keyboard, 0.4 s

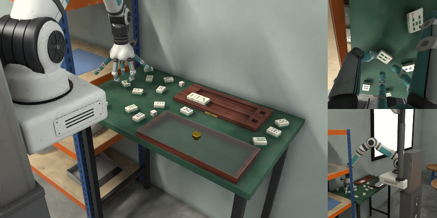R -164 566 1183, 0 100 -1, 17 -1 -98, 51, tips 0 -33 147, 113 -37 129, 20 27 146, -20 27 146, -112 -36 130. Base. Camera 612, 0 52 85, 100 -1 0

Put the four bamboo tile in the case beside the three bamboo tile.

> a1 f2 e1
